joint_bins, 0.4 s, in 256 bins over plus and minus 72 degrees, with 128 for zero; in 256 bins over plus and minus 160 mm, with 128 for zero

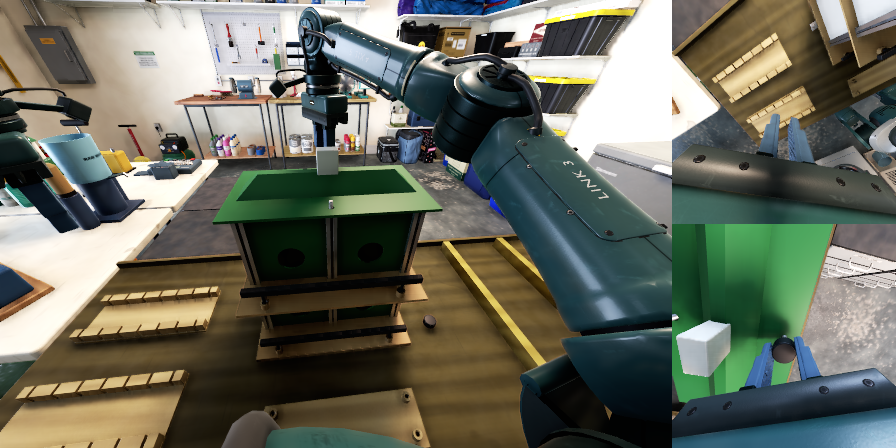R joints 113 12 -96 39 -74 107 -75, 594 -154 396, 0 0 -100, 97 23 0, 29. L joints 120 46 -99 84 -70 105 -16, 486 267 380, 0 -1 -100, -83 -56 0, 14. Torso joints 489. Base. Head -18 35. Camera 113 -27 562, 78 -25 -58, -30 -95 0

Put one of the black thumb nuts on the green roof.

126 129 133 129 124 129 49 0 128 128 128 128 128 128 128 31 128 128 128 128 128 128
